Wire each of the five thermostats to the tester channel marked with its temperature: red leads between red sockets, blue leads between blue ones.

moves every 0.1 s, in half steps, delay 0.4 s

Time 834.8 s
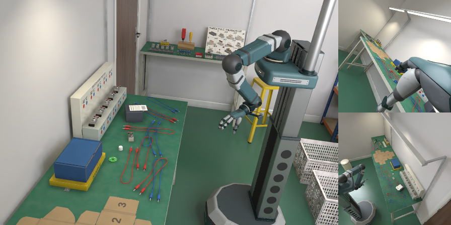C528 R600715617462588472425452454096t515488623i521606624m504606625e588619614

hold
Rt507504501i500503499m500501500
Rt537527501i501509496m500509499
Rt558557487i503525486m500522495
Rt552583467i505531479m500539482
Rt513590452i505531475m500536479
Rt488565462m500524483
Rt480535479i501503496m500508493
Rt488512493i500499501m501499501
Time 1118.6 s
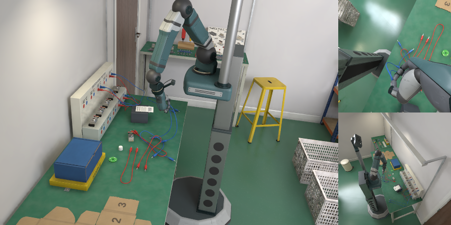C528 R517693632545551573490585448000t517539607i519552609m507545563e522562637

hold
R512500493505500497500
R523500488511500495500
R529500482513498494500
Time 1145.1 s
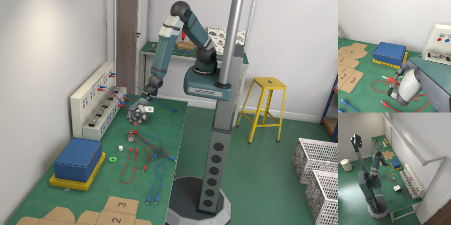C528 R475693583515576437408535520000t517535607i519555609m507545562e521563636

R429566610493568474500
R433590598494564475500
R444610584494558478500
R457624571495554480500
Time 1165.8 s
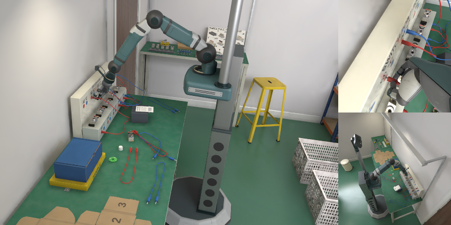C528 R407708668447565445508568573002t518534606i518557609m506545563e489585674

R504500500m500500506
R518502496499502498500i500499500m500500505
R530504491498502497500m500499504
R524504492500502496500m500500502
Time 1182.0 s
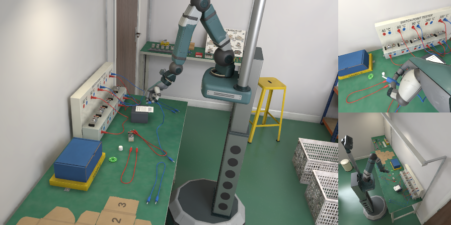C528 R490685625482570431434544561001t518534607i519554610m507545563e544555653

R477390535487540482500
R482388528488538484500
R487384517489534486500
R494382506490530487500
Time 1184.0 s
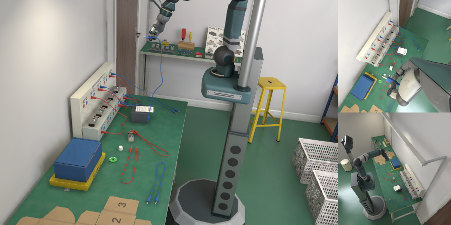C528 R484601635455563437505572569001t518534607i518554610m507546562e595541670

hold
hold
hold
hold
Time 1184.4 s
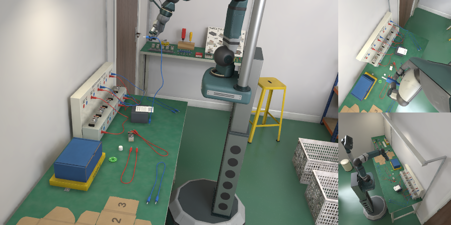C528 R484601635455563437505573569002t517533607i519554610m507546561e595541670

hold
hold
hold
hold
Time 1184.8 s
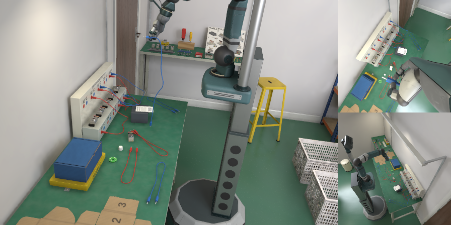C528 R484601635455563437505573569001t517533607i519554610m507545562e595541670

hold
hold
hold
hold
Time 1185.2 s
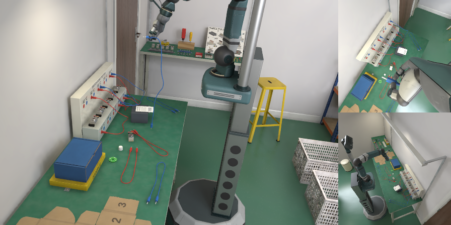C528 R484601635455563437505573569001t517533607i519554610m507545562e595541670

hold
hold
hold
hold
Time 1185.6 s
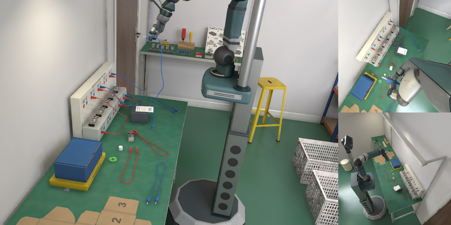C528 R484601635455563437505573569001t517533607i519554610m507545562e595541670

hold
hold
hold
hold
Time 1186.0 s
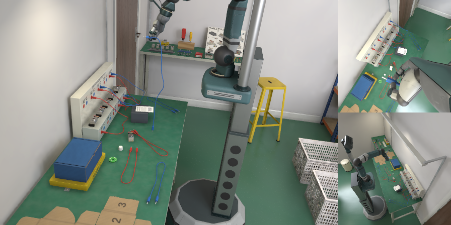C528 R484601635455563437505573569001t517533607i519554610m507545562e595541670

hold
hold
hold
hold
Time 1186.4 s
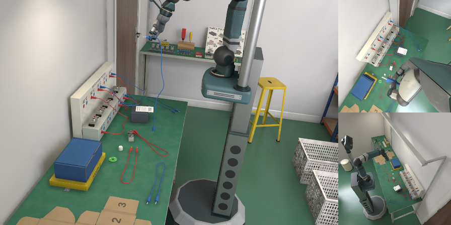C528 R484601635455563437505573569001t517533607i519554610m507545562e595541670

hold
hold
hold
hold
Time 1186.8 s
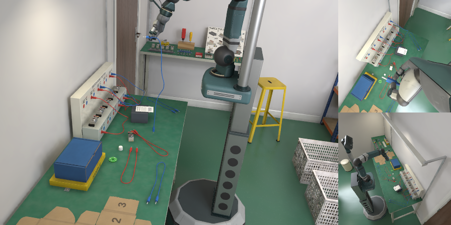C528 R484601635455563437505573569001t517533607i519554610m507545562e595541670

hold
hold
hold
hold
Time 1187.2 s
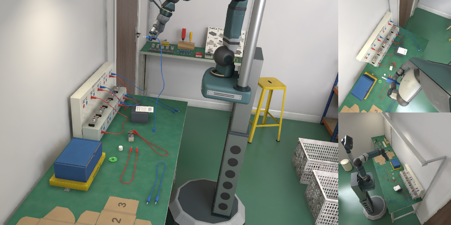C528 R484601635455563437505573569001t517533607i519554610m507545562e595541670

hold
hold
hold
hold
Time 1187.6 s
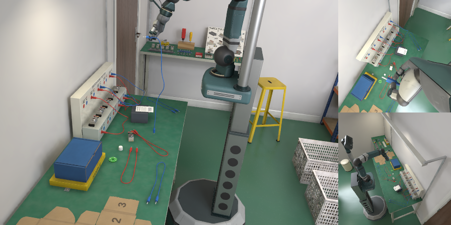C528 R484601635455563437505573569001t517533607i519554610m507545562e595541670

hold
hold
hold
hold
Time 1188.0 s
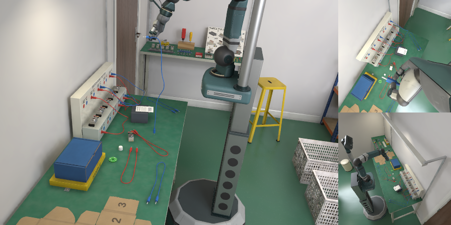C528 R484601635455563437505573569001t517533607i519554610m507545562e595541670

hold
hold
hold
hold
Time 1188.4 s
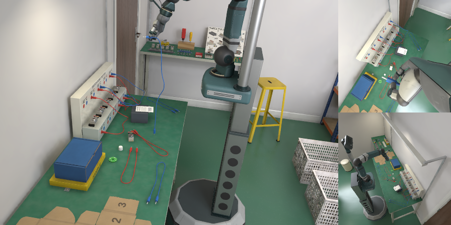C528 R484601635455563437505573569001t517533607i519554610m507545562e595541670

hold
hold
hold
hold
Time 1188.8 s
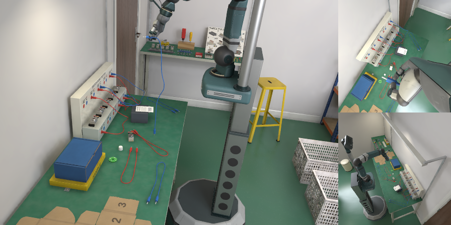C528 R484601635455563437505573569001t517533607i519554610m507545562e595541670

hold
hold
hold
R506508513501502494500
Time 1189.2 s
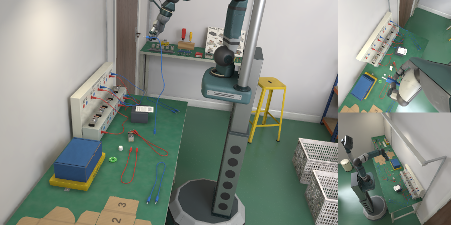C528 R484601635455563437505573569001t517533607i519554610m507545562e595541670

R512520530504506491500
R517530546503510486500
R519538554504514483500
R519556561502516487500
R510576562501516494500
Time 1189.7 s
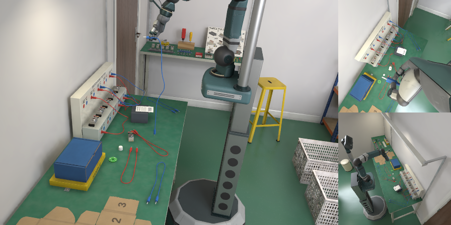C528 R485603636456565438507572569001t517533607i519554610m507545562e595541670

R494602551499512510500t502512493m500500501
R474620535498508523500t502514491i505480485
R458628524498506520500t502517489i505478482
R449624520t503520487i506476480
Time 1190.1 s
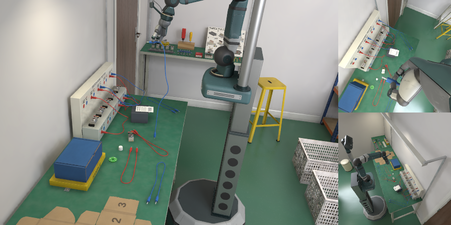C528 R489612647456569443520569569001t517533607i519554610m507545562e596541670

R434620522501506502500t503522485i506474477
R424612526501506502500t504525482i507473474
R416606528501506502500t504526481i508472473
R414602528501506502500
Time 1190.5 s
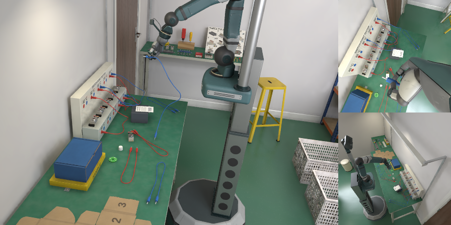C528 R483636653446563445516572567001t517533607i519554610m507545563e590541669

R419608517
R429616504501500502500
R446624489501496502500
R460628478501494502500
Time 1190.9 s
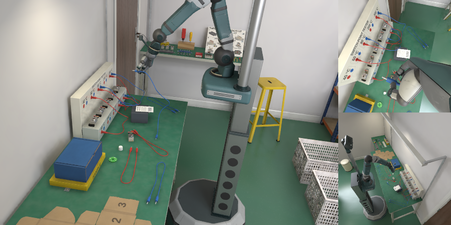C528 R468659657444564447519572567001t517534607i519554610m507545563e563545667

R469630472501494502500
R469630470501492502500
R470630467501492502500
R470630467500492500500
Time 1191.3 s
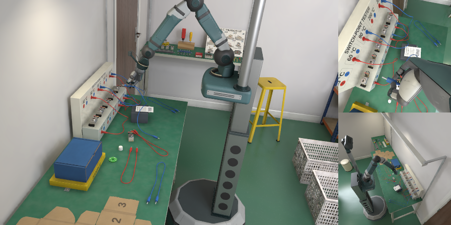C528 R455683657444564447518572567001t517534607i518554610m507545563e538557666

R470630467500494500500
R469626470501494502500
R469612477
R464596484501496502500
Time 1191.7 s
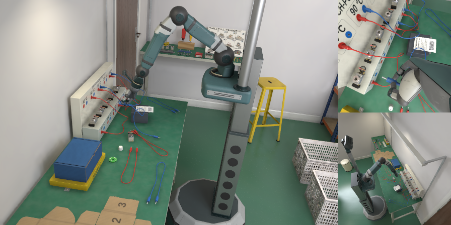C528 R449709651447564445514571569001t517534607i518554610m507545563e520576663

R463576493
R462558500500500500500
R467542504
R474534504498502501500
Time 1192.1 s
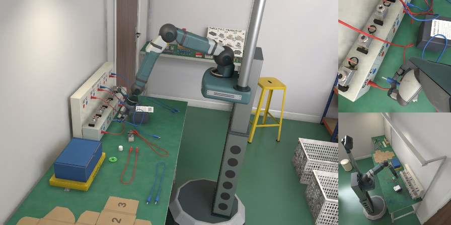C528 R443733645449564443512571569001t517534607i518554610m507545563e508598659

R485520502t504522484i507473476m500500499
Rt503518487i506476480m500501498
R499500503500500500500t502514491i505479484
Rt502511493i504482487
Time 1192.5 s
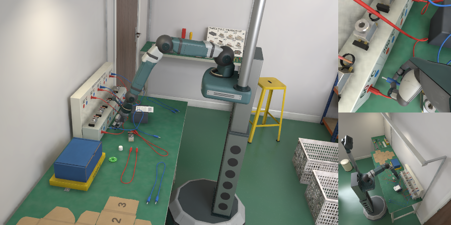C528 R436744645449564443512571569001t517534607i518554610m507545563e504613658

hold
R498498501m500499501
R493498500499504506500
R486498500496508509500
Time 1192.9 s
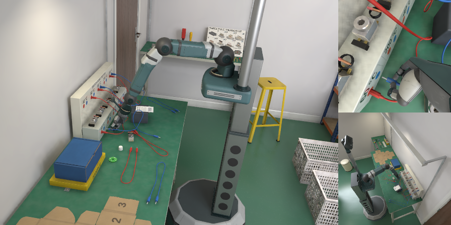C528 R434747645449564443512571569001t517534607i519554610m507546561e504617658

R482500502
R480500503499504503500
R482500502
R485500502
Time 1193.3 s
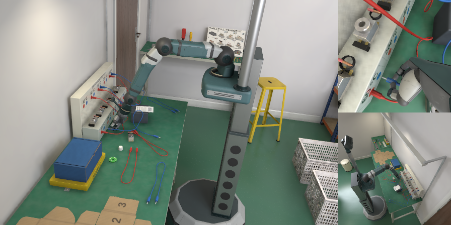C528 R433747645446562443511572568001t517533607i519554610m507545562e504617659

R488498503t502513492i504481486m500500501
Rt503516490i505479483
Rt504519488i506477481
Rt504521486i506475478
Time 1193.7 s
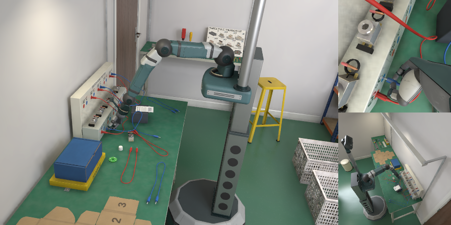C528 R430747646444561444512573567001t516533607i519554610m507545562e504619659

R497498499t505524484i507473476
Rt505526481i508472473
hold
Rt505524485i507474476
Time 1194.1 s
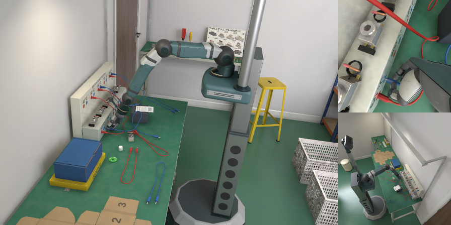C528 R429747646444561444512573567001t516533607i519554610m507545563e504619659

Rt502512494i503486491
Rt500499500i500499500
Rt500497500i500502500
Rt500494501i499504500
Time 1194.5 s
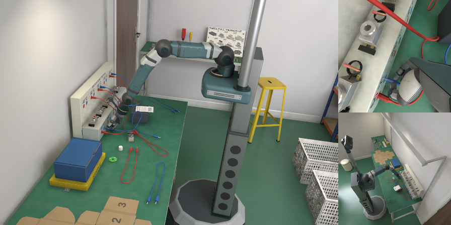C528 R429747646444561444512573567001t516534607i519554610m507545563e504619659

Rt501492499i499511498m500499504
R500500500500500500500i499511497m500498507
Rt501500499i499506498m500498507
Rt501504499i500500499m500500506
